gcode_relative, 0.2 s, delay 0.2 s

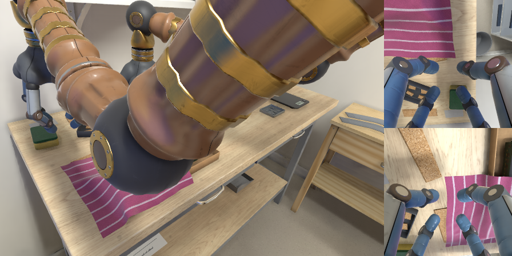R 712 50 1010, -1 0 -100, -62 79 0, 49, tips 0 -34 179, 35 0 178, 0 35 178, -35 0 178. L 730 277 1057, 0 -1 -100, -62 79 0, 49, tips 0 34 179, 35 0 179, 0 -35 179, -35 0 179. Base. Camera 161 407 1367, 59 -63 -51, -68 -72 10

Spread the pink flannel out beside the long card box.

T1 G91 G1 X-1.3 Y1.1 Z-18.9 A-0.5 B-0.1 C1.3 S41.5
T1 M100 (thumb) 0.0 -0.3 0.5
T1 M100 (index) 0.9 0.0 0.6
T1 M100 (middle) 0.0 0.9 0.6
T1 M100 (ring) -0.9 0.0 0.6
T2 G91 G1 X0.0 Y-5.8 Z-30.2 A0.0 B0.2 C2.2 S46.8
T2 M100 (thumb) 0.0 4.3 2.0
T2 M100 (index) 5.1 0.0 2.8
T2 M100 (middle) 0.0 -5.2 2.8
T2 M100 (ring) -5.2 0.0 2.8
